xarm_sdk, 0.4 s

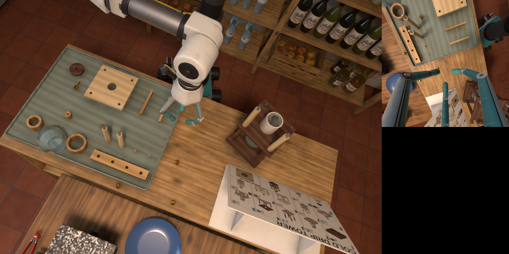R 588 -149 263, 0 1 -100, -35 94 1, 35, tips 0 -23 200, 21 12 200, -21 12 200. Base. Camera 952 -238 1037, -39 14 -91, 1 99 15
arm.set_servo_cartesian([588.4, -149.1, 263.2, 179.6, 0.1, -159.7])
arm.set_gripper_position(170)
arm.move_thumb(0.0, -23.4, 199.9)
arm.move_index(20.9, 12.2, 200.1)
arm.move_middle(-20.9, 12.1, 200.0)
base.move(0.0, 0.0, 0.0)

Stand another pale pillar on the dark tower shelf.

arm.set_servo_cartesian([599.3, -263.2, 221.2, 179.7, -0.1, -156.3])
arm.set_gripper_position(171)
arm.move_thumb(0.0, -23.5, 199.9)
arm.move_index(20.9, 12.3, 200.1)
arm.move_middle(-21.1, 12.3, 200.1)
base.move(0.0, -0.1, 0.0)
